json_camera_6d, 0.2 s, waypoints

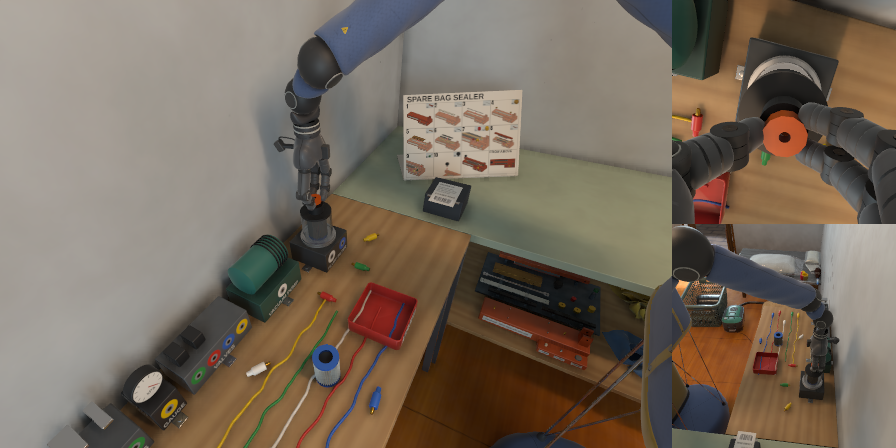R -56 -69 898, 5 76 64, 33 -62 71, 21, tips 0 -24 176, 15 20 178, -15 19 177. Camera 725, -5 -76 -64
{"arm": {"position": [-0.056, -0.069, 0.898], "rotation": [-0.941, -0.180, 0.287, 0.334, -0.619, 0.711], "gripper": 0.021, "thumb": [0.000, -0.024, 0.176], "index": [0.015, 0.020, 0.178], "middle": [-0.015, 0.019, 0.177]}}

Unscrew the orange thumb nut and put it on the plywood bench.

{"arm": {"position": [-0.054, -0.068, 0.900], "rotation": [-0.997, 0.072, -0.007, -0.052, -0.641, 0.766], "gripper": 0.007, "thumb": [0.000, -0.012, 0.172], "index": [0.015, 0.010, 0.174], "middle": [-0.015, 0.011, 0.174]}}
